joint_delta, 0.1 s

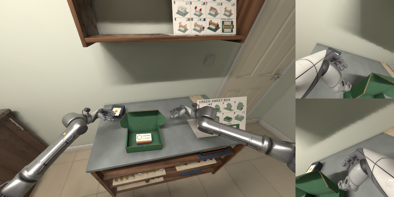R joints 33 64 -52 113 46 -24 100, 652 -191 202, 6 85 -52, 97 -17 -17, 47, tips 13 19 134, 25 82 135, 6 83 136, -12 83 131. L joints 14 45 -17 116 53 -50 75, 636 229 201, 12 -84 -52, -95 -24 17, 47, tips 13 -19 134, 25 -82 136, 7 -83 135, -11 -83 131. Torso joints 801. Base. Camera 143 -3 715, 81 -2 -59, -3 -100 0

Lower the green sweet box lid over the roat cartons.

R523484482490516495488501t500500500i500500500m500500500r501500500 L508483488504475487518500t500500500i500500500m500501500 B500500500
